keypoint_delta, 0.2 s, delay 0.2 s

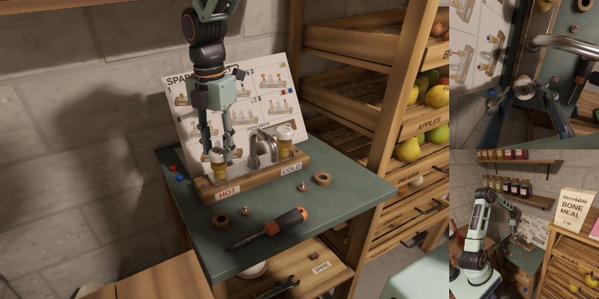R -46 343 542, -1 100 1, 81 1 -58, 52. Base. Camera 474, -4 54 84, 100 8 0

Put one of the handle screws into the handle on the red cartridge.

R500492500492499506508499494 B500500500
